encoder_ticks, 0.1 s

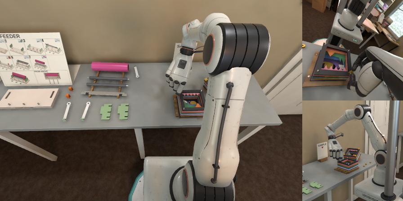R joints 3 30 89 -27 117 160, 519 0 862, 0 -2 -100, -91 42 -1, 0, tips 23 51 154, 26 82 156, 9 64 89, -14 60 80, -31 60 72. Torso joints 417. Base. Head 0 54. Camera 14 156 1473, 58 0 -81, 0 -100 0
2086,2392,3065,1742,3377,3871,0,23,51,154,26,82,156,9,64,89,-14,60,80,-31,60,72,417,0,0,2048,2047,2666

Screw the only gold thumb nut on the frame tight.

2097,2386,3075,1768,3361,3888,3,24,50,154,26,84,156,9,63,89,-14,60,80,-31,59,73,416,0,0,2048,2047,2666
